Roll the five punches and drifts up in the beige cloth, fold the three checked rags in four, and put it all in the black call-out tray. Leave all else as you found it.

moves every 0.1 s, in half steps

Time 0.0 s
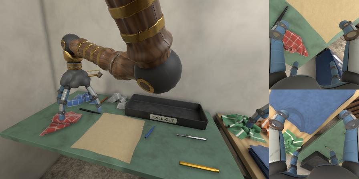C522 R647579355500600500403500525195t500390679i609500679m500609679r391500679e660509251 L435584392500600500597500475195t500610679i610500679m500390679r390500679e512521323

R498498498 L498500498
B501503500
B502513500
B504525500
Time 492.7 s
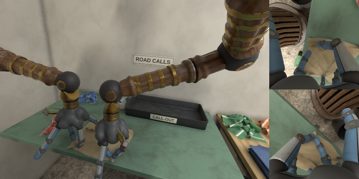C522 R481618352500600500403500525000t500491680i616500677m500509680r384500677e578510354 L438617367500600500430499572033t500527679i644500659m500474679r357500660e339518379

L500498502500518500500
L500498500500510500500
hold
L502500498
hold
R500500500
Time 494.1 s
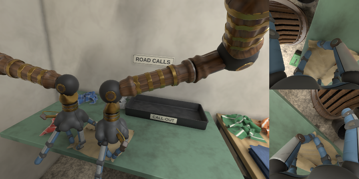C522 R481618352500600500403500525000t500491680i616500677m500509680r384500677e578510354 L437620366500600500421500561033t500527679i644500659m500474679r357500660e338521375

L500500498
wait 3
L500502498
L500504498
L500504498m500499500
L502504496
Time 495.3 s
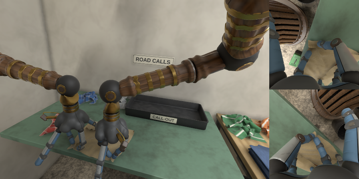C522 R481618352500600500403500525000t500491680i616500677m500509680r384500677e578510354 L438620365500600500421500561033t500527679i644500659m500475678r357500660e339522375

hold
Lm500497502
L502504496
hold
Lt500495500i502500498m501503501r497500497
hold
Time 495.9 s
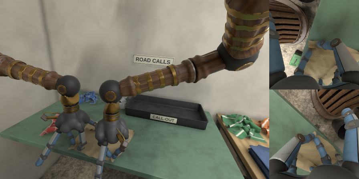C522 R481618352500600500403500525000t500491680i616500677m500509680r384500677e578510354 L439620365500600500421500561029t500525679i644500660m500476678r357500660e339522375

Lt500495500m500504501
L500502498t500495500m500504500
Lt500495500m500504500
L500504498t500495500m500504500
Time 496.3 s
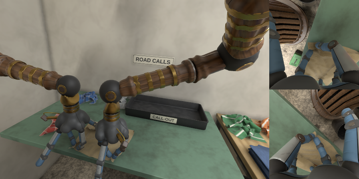C522 R481618352500600500403500525000t500491680i616500677m500509680r384500677e578510354 L439620365500600500421500561017t500519679i643500660m500482678r358500661e339522375

L500504498t500495500m500504501
Lt500495500m500504501
Lt500495500m500504501
Lt500495500m500504500
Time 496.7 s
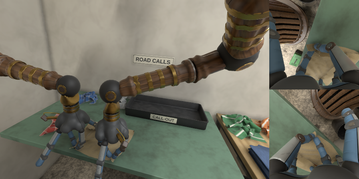C522 R481618352500600500403500525000t500491680i616500677m500509680r384500677e578510354 L439620365500600500421500561006t500513679i643500660m500488678r358500661e339522375

Lt500495500m500504500
Lt500495500m500504500
Lt500494499m501500500
Lt500496498m500504498r497500497
L500504498t500492496i501500499m500510495r499500499
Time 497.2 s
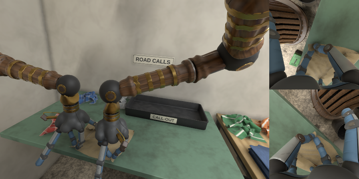C522 R481618352500600500403500525000t500491680i616500677m500509680r384500677e578510354 L439620365500600500421500561004t500511680i643500660m500487680r358500661e339522375

Lt500490494i496500504m500514493r504500503
Li492500506r507500505
Li491500507r508500506
Li492500506r505500503
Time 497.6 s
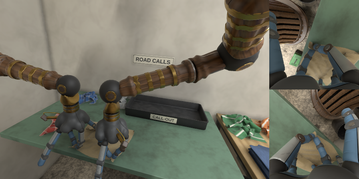C522 R481618352500600500403500525000t500491680i616500677m500509680r384500677e578510354 L439620365500600500421500561000t500509679i636500666m499490679r369500669e339522375

Li492500505r501500501
Li493500505r499500499
Li494500503r498500498
Lt500488493i495500503m501516491r498500498
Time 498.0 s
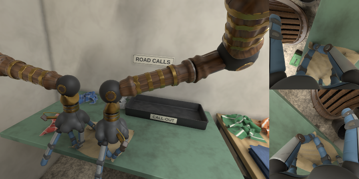C522 R481618352500600500403500525000t500491680i616500677m500509680r384500677e578510354 L439620365500600500421500561000t500509679i628500672m499490679r374500673e339522375

Lt500487492i499500501m501518489
Li496500502r495500497
Li498500501
Li502500499
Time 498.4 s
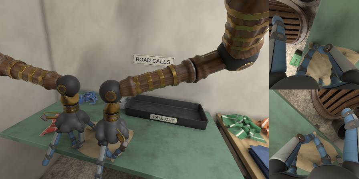C522 R481618352500600500403500525000t500491680i616500677m500509680r384500677e578510354 L439620365500600500421500561000t500509679i625500674m499490679r375500674e339522375

hold
hold
R502496498502500498500 L500496500504500500500
R504490500504500498500 L500490502506498498500
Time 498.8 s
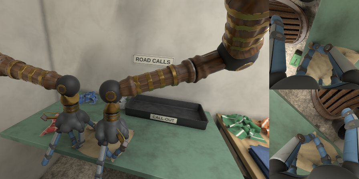C522 R482618352501600501403500525000t500491680i616500677m500509680r384500677e578510354 L439620365500600501421500561000t500509679i627500673m499490679r371500671e339522375

R506484502506500498500 L502480506508498498500
R506478504508500498500 L503472510508498498500
R506474508508498498500 L503470510508496498500
R505472510508498496500 L503470510510496499500
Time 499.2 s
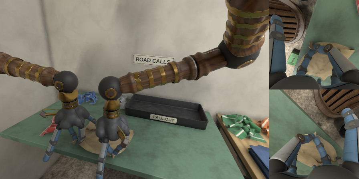C522 R482614353502600505403500525000t500491680i616500677m500509680r384500677e579508355 L439616367501600506420498560000t500509679i627500672m499490679r371500671e338521375

R503472510508500496500 L505470512510496499500
R503472510508500498500 L505472512508496496500m501518489
R503472512508500498500 L503474512506496496500
R505472514508500498500 L503472510506498498500
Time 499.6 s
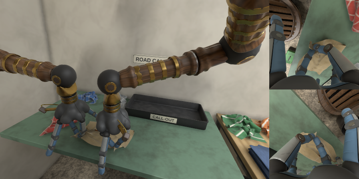C522 R483607357504599512403501525000t500491680i616500677m500509680r384500677e579505356 L440609371504599513418496557000t500509679i627500672m499490679r371500671e336519375

R505472514508500498500 L505474512508498498500
R505472514506500498500 L505476512508496498500
R505472516506500498500e499478510 L505476512506496498500
R505474518508500498500e499478510 L505476514506496498500
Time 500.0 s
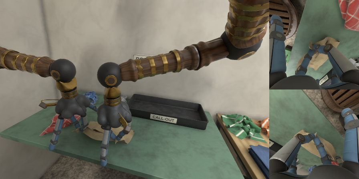C522 R485601361505598517403500525000t500491680i616500677m500509680r384500677e580501358 L441603374505598518416494554000t500509679i627500672m499490679r371500671e336518376

R505478518508500498500e500482508 L505478518508496498500
R507478520508500496500 L507480518508496498500
R509480523508500496500 L509482521508498496500
R507482522508500498500 L509482521508498496500
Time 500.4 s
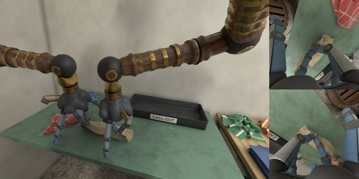C522 R486596366507597523403501525000t500491680i616500677m500509680r384500677e580497359 L442599379506597523415493552000t500509679i627500672m499490679r371500671e336517376

R507484524506500498500 L507484520508496496500
R507484526506500498500 L507486522508496496500
R509486527508500498500 L507486524506496498500
R509486527508500498500 L507486524506496498500
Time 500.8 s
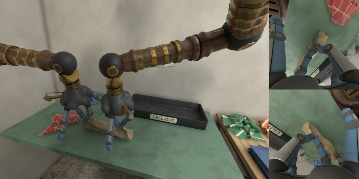C522 R487593373508596528403501525000t500491680i616500677m500509680r384500677e581495360 L444595385507596528413492549000t500509679i627500672m499490679r371500671e336517377

R509488527508500498500 L509488525508498496500e502504498
R509490525506500498500 L509490525508498496500
R507492520506500498500 L507492518
R505494514 L505494512504498500500
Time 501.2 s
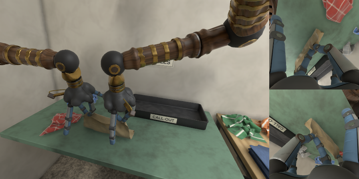C522 R489591378509594532403501525000t500491680i616500677m500509680r384500677e581492361 L445594390508594533412492547000t500509679i627500672m499490679r371500671e336517377

hold
hold
hold
hold
hold
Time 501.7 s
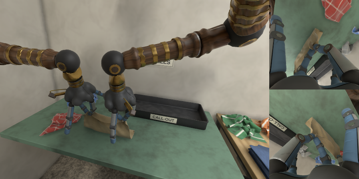C522 R489591380509594533403501525000t500491680i616500677m500509680r384500677e581492361 L445593391508594534412491546000t500509679i627500672m499490679r371500671e337517377

R504498504 L502498504
R505500510 L501498510500500498500
R507500518502500500500e504490500 L503500518500498498500
R509500523e504488500 L505500522
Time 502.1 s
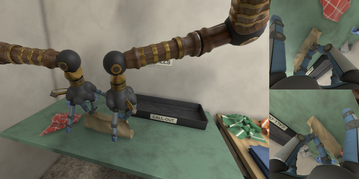C522 R490591383509594533403501525000t500491680i616500677m500509680r384500677e582491361 L446593395509594534411492546000t500509679i627500672m499490679r371500671e337517377

R511500525502500500500e506486500 L507500524502498498500
R513502525 L505500524
R511502525502500500500 L505502524
R511502527 L507502524502498498500
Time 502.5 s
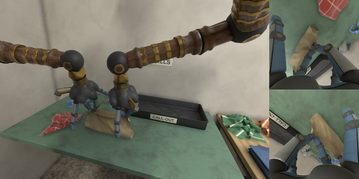C522 R492591388509594534403500525000t500491680i616500677m500509680r384500677e583489361 L447594400509593534411492545000t500509679i627500672m499490679r371500671e337516378

R511502527504500500500 L507502524
R511504525 L505502524502498498500
R511504525 L505502524
R509504527 L507504524
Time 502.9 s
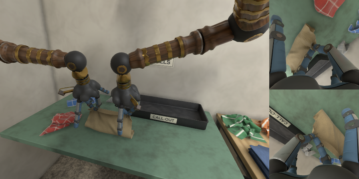C522 R495593396509593536403500525000t500491680i616500677m500509680r384500677e584488360 L448595407510593535410493543000t500509679i627500672m500490679r371500671e338516379

R507508524 L507506522500498500500
R507510524 L507508520498498500500t500487492
R507512522498500502500e496496504 L507510520498498500500
R507514522 L507512520498498500500
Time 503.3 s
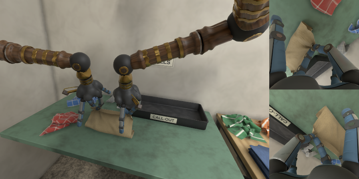C522 R496595401509593535403500525000t500491680i616500677m500509680r384500677e583488360 L450598412509594534410493542000t500509679i627500672m500490679r371500671e340516380

R507516520498500502500 L505516518498498500500
R507518518 L505516516498498500500
R507518518498500500500 L505516516498498500500
R507520518498500500500 L505516516498498500500
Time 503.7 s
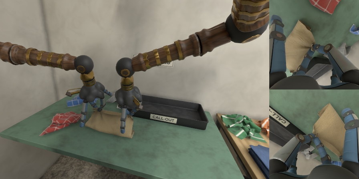C522 R497600406508594533403500525000t500491680i616500677m500509680r384500677e583489360 L451602416508594532409494541000t500509679i627500672m500490679r371500671e343518381

R507520518496500502500 L505518516498498500500
R505520516496500502500 L505518516496498500500
R505522516496500502500 L505518514496500500500
R505522514496500502500 L505518512496500502500
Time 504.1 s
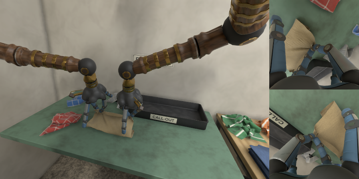C522 R498605410507595529403500525000t500491680i616500677m500509680r384500677e582491361 L452606420508595529409495541000t500509679i627500672m500490679r371500671e345519382

R505522512496500502500 L505518512494500502500
R505522510494500502500 L503518512494500502500
R504520508e490504505 L502514508
R502512504498500500500 L502510504498500500500
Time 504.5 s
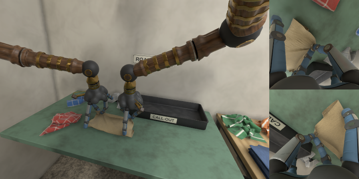C522 R499610413507596526403500525000t500491680i616500677m500509680r384500677e580493361 L452610422507597525409496541000t500509679i627500672m500490679r371500671e348519384

R500504500
L500500498
hold
hold
R504500496t500513492i503500498m500482489r497500499 L498498500t500489493i504500497m500516490r499500499
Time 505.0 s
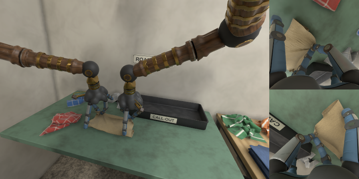C522 R499610413507596525403500525000t500491680i616500677m500509680r384500677e579493362 L452611422507597525409496541000t500509679i627500672m500490679r371500671e348519384

R506500496t500503496i514500492m500494494r487500493 L496500500t500498497i510500493m500505495r495500496
R508500496t500492498i517500491m500507498r479500488 L494500500t500509499i516500488m500493499r491500493
R508500496t500488499i522500486m500512499r474500483 L492498502t500512500m500488500r481500485
R508500494500502502500t500487500i518500487m500514500r481500486 L492498502500500502500t500513501i508500493m500487501
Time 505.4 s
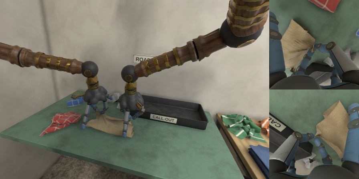C522 R500611413507596525403500525009t500485678i633500668m500513677r365500666e581493361 L451611423507597525409496541010t500516678i640500663m500486677r367500668e347519383

R508500494t500493501i513500490m500509502r489500491 L494500500t500507501i505500495m500492502r487500489
R508500496i508500494 L496500500t500502500i505500496
R508500496 L496498500
Lt500499500
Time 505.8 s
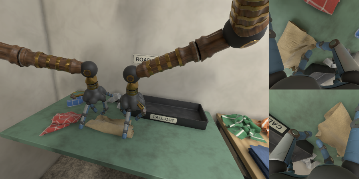C522 R502611412506597525403499526025t500478679i646500658m500522679r355500658e582493360 L450611423506597525409496541025t500522679i645500659m500478679r355500658e346518383

Ri501500499
hold
hold
hold
R502488500496502500500t500498500m500503500 L500488500498504502500t500503500m500498500
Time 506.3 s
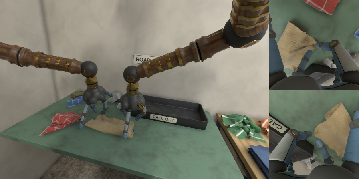C522 R502611412506597525403499526025t500478679i645500659m500522679r354500658e582493359 L449611423506597525409496541024t500522679i646500657m500478679r354500657e346518383

R504474500492506502500 L498476502496508504500
R506462500490510505500t500492500m500508500 L494466506490514505500t500508500m500492500
R508460496488516507500t500489500m500511500 L490462505488520507500t500511500m500489500
R508472492488524505500e506486500 L490470499488522507500m500490500
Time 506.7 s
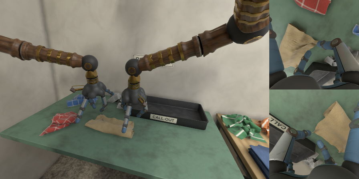C522 R503605412505598519405499532034t500473679i645500659m500527679r354500657e584489359 L448606424505598519413495548034t500527679i646500657m500474679r354500657e346511388

R509484490490528503500e502500498 L490484493490524505500
R507490486492530504500e504508494 L488490493492526504500
R505492482494530506500 L489490489494526504500
R505492476494530506500 L487490485494524504500
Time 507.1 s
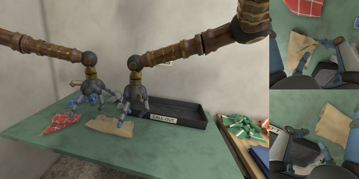C522 R504602409504599510416498554049t500465679i645500659m500535679r354500657e586490358 L445602423504599511425496566049t500535679i646500657m500466679r354500657e345505391

R505492474492530504500 L487490483492524506500
R503494474492530504500 L485492485492524506500
R503496476494530506500 L487494483492524504500
R501496476494530506500 L489494483492524504500
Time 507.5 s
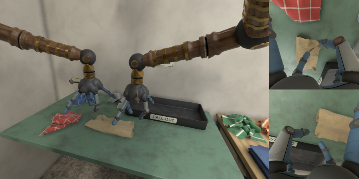C522 R505601404502600503431499572050t500465679i645500659m500535679r354500657e589493354 L442601420502600504439498579049t500535679i646500657m500465679r354500657e344500392

R499496476494528504500t500497500m500502500e505512490 L493496482494526506500t500503500m500497500
R497500478496530502500t500492500m500508500e500512494 L495498480496526504500t500508500m500492500
R493502478498530502500 L497500480498524502500
R489504477498530500500 L499504478498524500500
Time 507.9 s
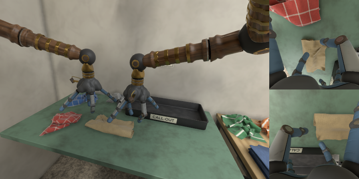C522 R504600399500600500449500586061t500459679i645500659m500540679r354500657e591497351 L441600416500600501456499590061t500541679i646500657m500460679r354500657e344496394

R485506477500530500500 L501508474500526500500
R483510479500530500500 L504510472500526500500
R479514479500530500500 L506512472500526500500
R475516481500530500500e484530499 L507516474500526500500
